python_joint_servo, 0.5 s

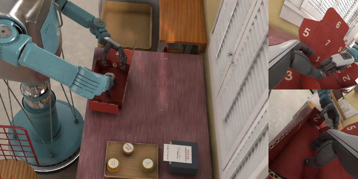R joints 83 17 -140 95 -11 -15 81, 379 -35 789, 17 -1 -99, 13 99 2, 39, tips 15 20 125, 21 74 125, 4 74 125. L joints -6 21 -18 87 118 -38 -33, 367 83 849, -2 -97 -26, -100 4 -8, 72, tips 18 -9 127, 21 -93 128, 5 -98 126. Torso joints 379. Base. Camera 513 -1057 2224, -1 59 -81, 99 11 6
right.servo_j([1.456, 0.294, -2.441, 1.652, -0.185, -0.256, 1.406])
right.gripper.move(0.039)
right.move_thumb(0.015, 0.020, 0.125)
right.move_index(0.021, 0.074, 0.125)
right.move_middle(0.004, 0.074, 0.125)
left.servo_j([-0.105, 0.369, -0.309, 1.511, 2.064, -0.659, -0.582])
left.gripper.move(0.072)
left.move_thumb(0.018, -0.009, 0.127)
left.move_index(0.021, -0.093, 0.128)
left.move_middle(0.005, -0.098, 0.126)
torso.move(0.379)
base.move(0.000, 0.000, 0.000)

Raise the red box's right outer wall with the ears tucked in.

right.servo_j([1.439, 0.294, -2.438, 1.632, -0.192, -0.249, 1.405])
right.gripper.move(0.044)
right.move_thumb(0.015, 0.019, 0.125)
right.move_index(0.022, 0.079, 0.126)
left.servo_j([-0.082, 0.324, -0.277, 1.444, 2.085, -0.713, -0.678])
left.gripper.move(0.066)
left.move_thumb(0.016, -0.012, 0.126)
left.move_index(0.021, -0.090, 0.127)
left.move_middle(0.004, -0.095, 0.126)
